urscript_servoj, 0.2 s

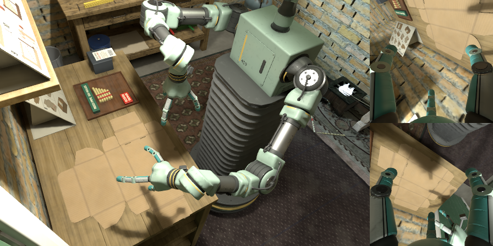R joints 101 13 -85 97 -118 118 136, 453 7 1119, 0 0 -100, 0 100 0, 142, tips 0 -82 147, 71 41 147, -71 41 147. L joints 48 24 -18 81 99 -92 -15, 661 144 1037, 42 -71 -56, -22 52 -83, 142, tips 0 82 147, 71 -41 147, -71 -41 147. Torso joints 422. Base. Camera 791 547 1860, -36 -49 -79, -86 51 7
servoj([1.7614, 0.2198, -1.4844, 1.6947, -2.0648, 2.0586, 2.3731]) # right
rq_move(0) # right
set_thumb([0.000, -0.082, 0.147]) # right
set_index([0.071, 0.041, 0.147]) # right
set_middle([-0.071, 0.041, 0.147]) # right
servoj([0.8379, 0.4255, -0.3176, 1.4201, 1.7341, -1.6122, -0.2588]) # left
rq_move(0) # left
set_thumb([0.000, 0.082, 0.147]) # left
set_index([0.071, -0.041, 0.147]) # left
set_middle([-0.071, -0.041, 0.147]) # left
set_torso([0.422])
set_base([0.000, 0.000, 0.0000])

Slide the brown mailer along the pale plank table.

servoj([0.8941, 0.4530, -0.4650, 1.3937, 1.7176, -1.5846, -0.3717]) # left
set_base([0.000, 0.000, -0.0001])
